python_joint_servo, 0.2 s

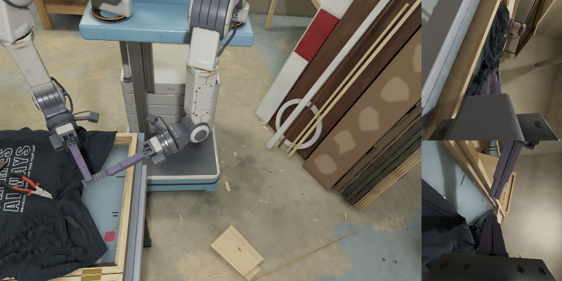R joints 24 66 118 127 72 -93, 779 -203 70, 81 47 -34, 30 17 94, 0. L joints -17 72 100 131 72 -63, 760 -146 69, 41 -88 -23, 41 -5 91, 0. Torso joints 809. Camera 1173 7 702, -63 13 -77, 9 99 10
right.servo_j([0.416, 1.143, 2.062, 2.214, 1.257, -1.624])
right.gripper.move(0.000)
left.servo_j([-0.300, 1.260, 1.752, 2.283, 1.249, -1.108])
left.gripper.move(0.000)
torso.move(0.809)

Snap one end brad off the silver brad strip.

right.servo_j([0.416, 1.145, 2.061, 2.217, 1.261, -1.624])
left.servo_j([-0.297, 1.278, 1.760, 2.303, 1.298, -1.132])
